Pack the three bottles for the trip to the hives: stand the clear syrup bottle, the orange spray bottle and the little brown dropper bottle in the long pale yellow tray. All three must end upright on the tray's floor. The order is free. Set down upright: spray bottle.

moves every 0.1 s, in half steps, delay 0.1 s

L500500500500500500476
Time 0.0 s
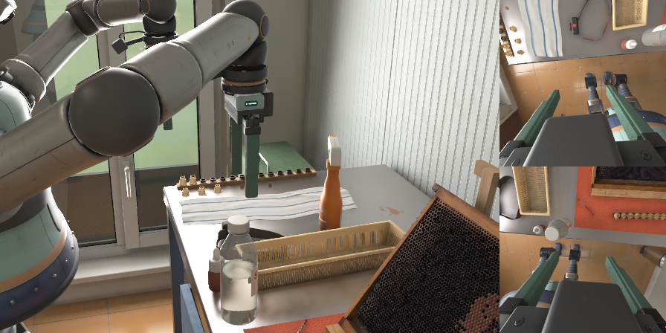C522 R497588453500600500526500403080e465540389 L455590538500600500526500403080e406543587

L504502501501500498500
L512506501501498496500
L524512501503496490500
L540516504505492484500
L556522503506490479500
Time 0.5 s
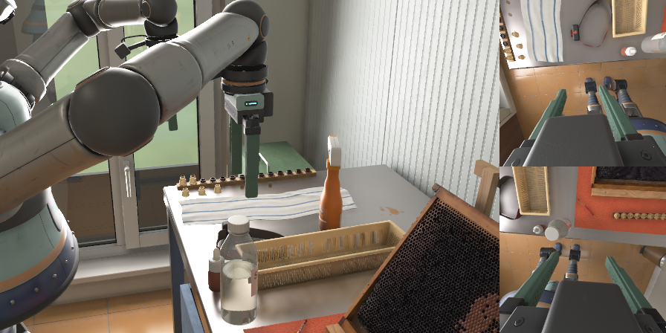C522 R497588453500600500526500403080e465540389 L459592539506600502528500404056e406543587

L570530504508488473500
L579532506512488469500
L583534507513486467500e524500486
L582532506513486467500e528498481
L583532507514486465500e534502479
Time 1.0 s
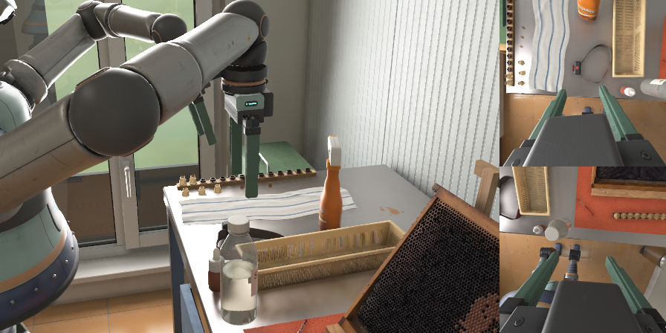C522 R497588453500600500526500403080e465540389 L479600540530594514540501408056e412544584

L582532509515486468500e540506475
L584532510516484467500e545508469
L582532509517484468500
L581530507517486468500
L582530509519486469500
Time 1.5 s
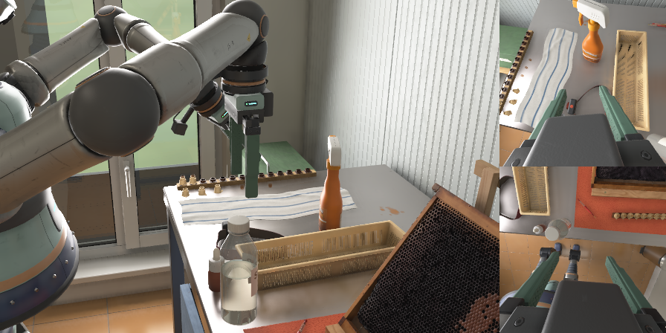C522 R497588453500600500526500403080e465540389 L502609543553578533552501415056e424546576

L581530510518486471500
L579530509521486470500e557532440
L579528509521486470500e556534432
L576526506522486472500
L572526508521486473500
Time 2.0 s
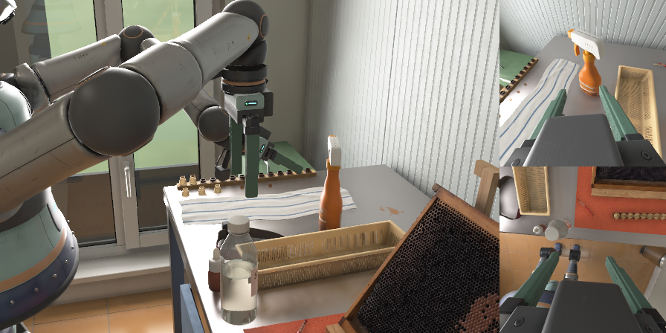C522 R497588453500600500526500403080e465540389 L524617545565554554563500423056e439554561

L562524508518486476500
L552518505518490481500
L538512504513492487500
L523508503507494491500e510542477
L510504503504498495500
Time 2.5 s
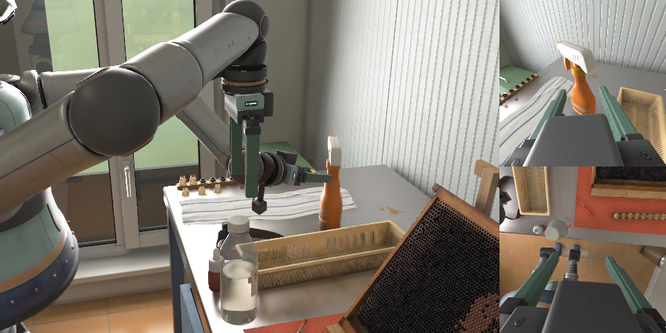C522 R497588453500600500526500403080e465540389 L538622547567533567571500429056e448569545

L503502502
L502500501
hold
hold
L502502504
L507504511
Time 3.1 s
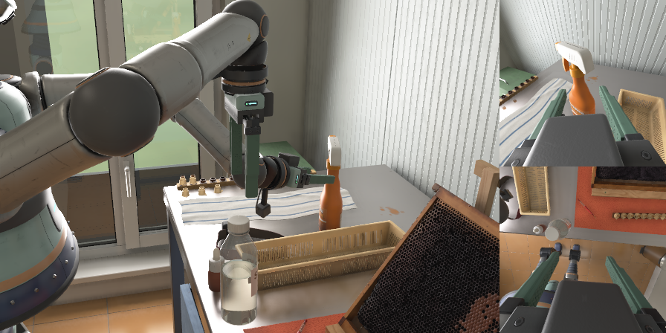C522 R497588453500600500526500403080e465540389 L539623547567531567571500430056e449572544

L516508522
L523512533501500498500
L530514539
L535518546e499538502
L534516542
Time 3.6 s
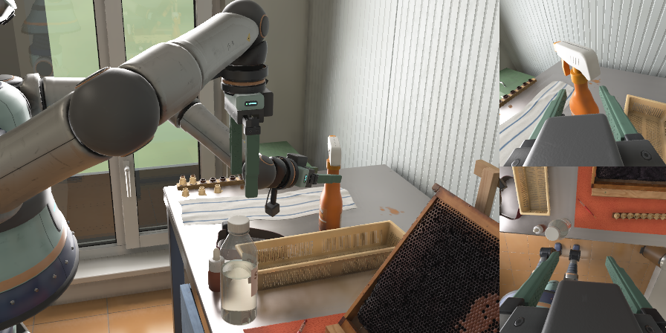C522 R497588453500600500526500403080e465540389 L545626555567530568571500430056e449576544

L527514534
L519508518
L511506511
hold
hold
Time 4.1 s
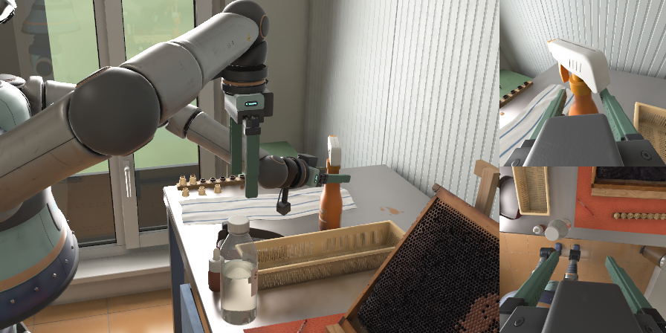C522 R497588453500600500526500403080e465540389 L551629562567531568571500430056e449583542

L500498500500500500495
hold
L500500500500500500495
L500500500500500500495
L500500500500500500495
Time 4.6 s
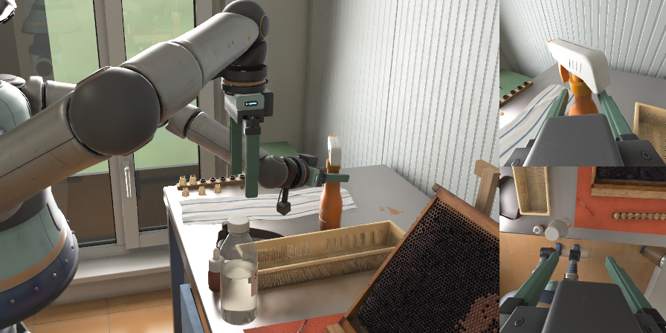C522 R497588453500600500526500403080e465540389 L551629562567530568571500430046e449583542

L500500500500500500495
L500500500500500500495
L500500500500500500495
L500500500500500500495
L500500500500500500495
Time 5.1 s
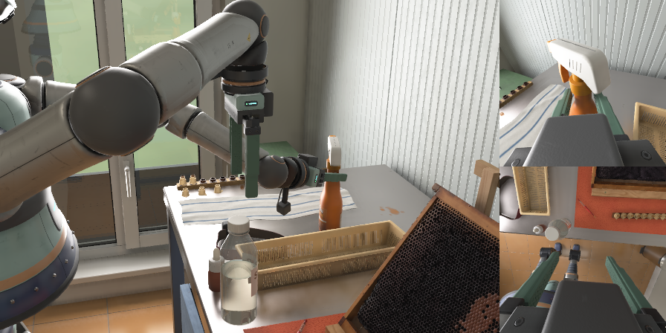C522 R497588453500600500526500403080e465540389 L551629562567531568571500430034e449583542

L500500500500500500495
L500500500500500500495
L500500500500500500495
hold
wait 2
L500492500
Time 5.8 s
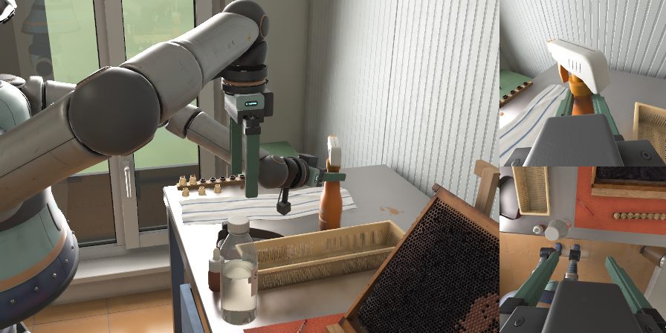C522 R497588453500600500526500403080e465540389 L551629562567531568571500429029e449583542

L500480500
L500456500
L500434500
L500424500
L500426500
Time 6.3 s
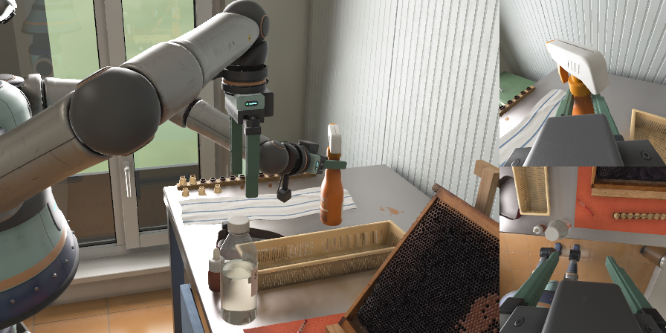C522 R497588453500600500526500403080e465540389 L551619562567531567571500429028e449578545

L500444500e499464504
L500464500
L500480500
hold
hold
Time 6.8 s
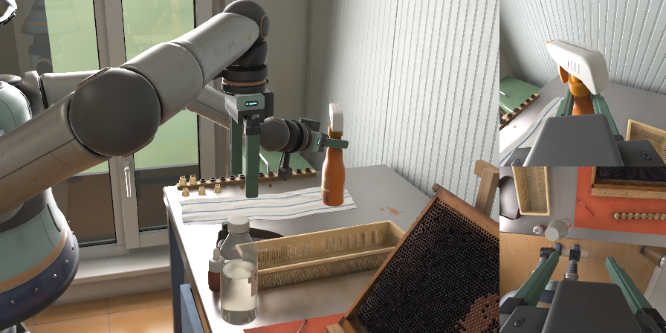C522 R497588453500600500526500403080e465540389 L551608562567531567571500430028e448571547

hold
L501498493500504500500
L504498488500506500500
L506496482501512498500
L509496472501518498500
L514496463501524498500
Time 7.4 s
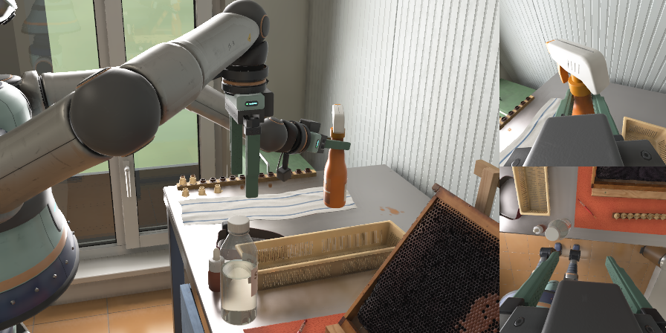C522 R497588453500600500526500403080e465540389 L552609559572531562566500425028e448570548

L516498454500530500500
L517498450502534501500
L518496448502536501500e495490516
L518498445500536500500e495490513
L516498444501534498500e494494511
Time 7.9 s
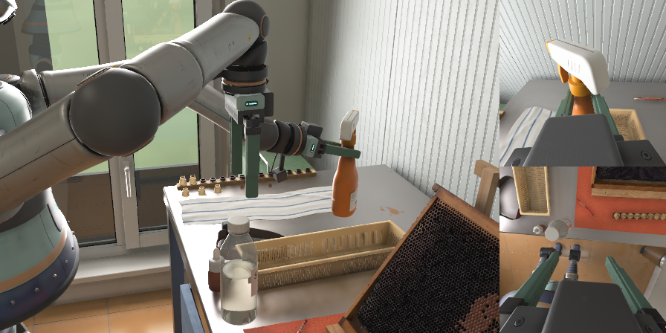C522 R497588453500600500526500403080e465540389 L557609546587531538540500408028e446568553

L516498444501534498500e497498508
L515496445500536500500e498500509
L514498447500534500500e498502506
L512504449500532500500e503508500
L510516455500528500500e504518498
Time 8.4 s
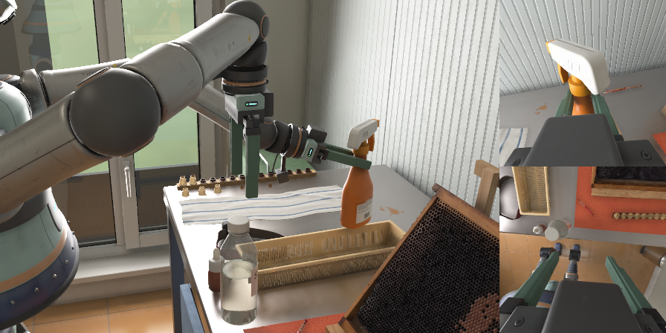C522 R497588453500600500526500403080e465540389 L562609531595531508508500400028e445568555

L507528465501522498500e501526498
L504542475501516498500
L502548484500510500500
L501550493
L498548499
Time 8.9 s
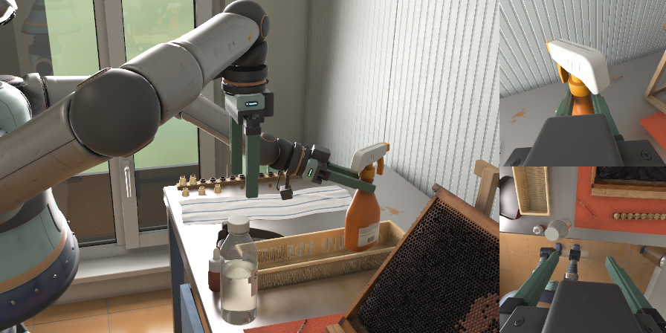C522 R497588453500600500526500403080e465540389 L564620523595531492491501400028e446576554

L497536500
L498524499
L500512500
L498504499
hold
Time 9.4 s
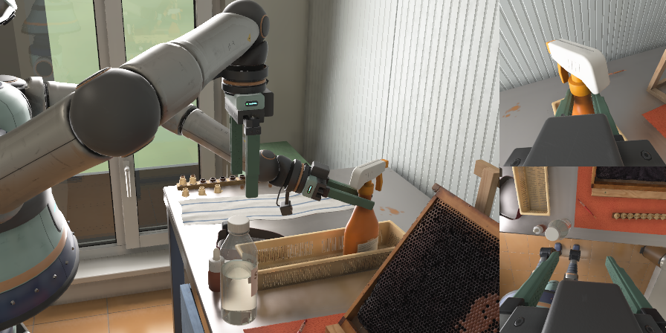C522 R497588453500600500526500403080e465540389 L564628523595531492491501400028e446585553

hold
L500504500499502502522
hold
L498504499500500500500
L498502499
hold
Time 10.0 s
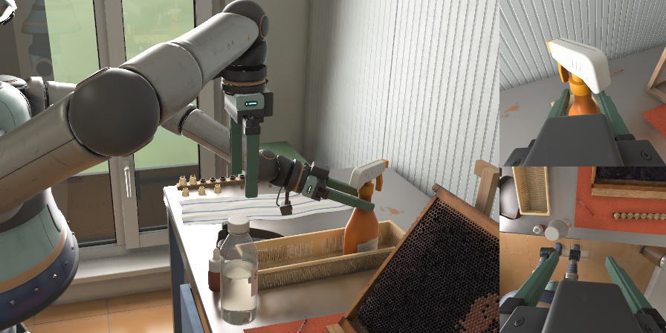C522 R497588453500600500526500403080e465540389 L564628523595531491491500400049e446585553

hold
hold
hold
hold
hold
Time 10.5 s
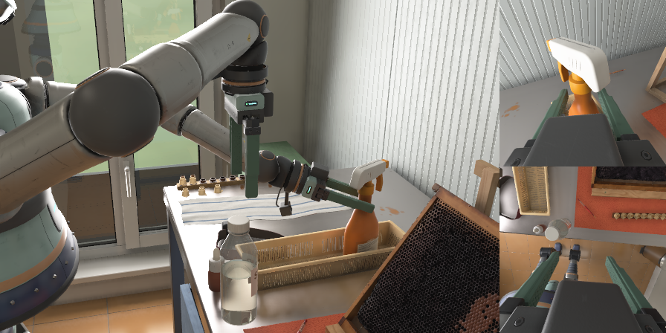C522 R497588453500600500526500403080e465540389 L564628523595531491491500400050e446585553

hold
L494496501
L485494503
L469488504e488482534
L454484504e480476548
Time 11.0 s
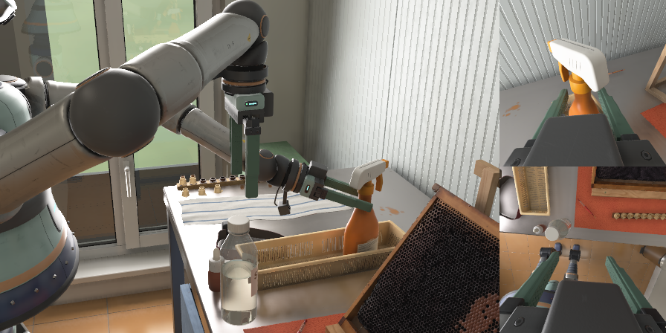C522 R497588453500600500526500403080e465540389 L562628523595531491491500400050e445584555

L436480501e474470556
L422482495500504503500e469468559
L410484488502508504500e463466560
Re500494500 L404488480502512507530e461466553
L402494469501516508500e463466544
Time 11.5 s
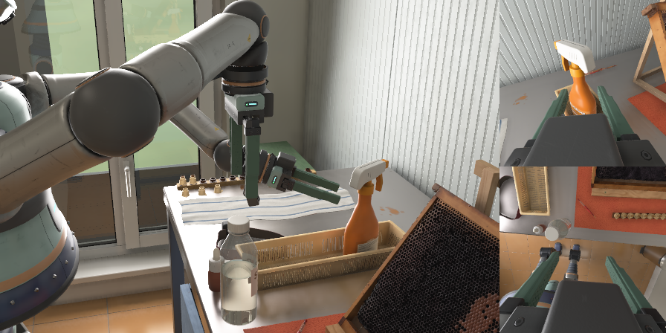C522 R497588453500600500526500403080e465540389 L543623522594532489488501401050e437576570

Re500504500 L398502461501518511500
L401504458503520512500
L402500456504522511500
L399506454503522512500
L402504454503520512500e479476514
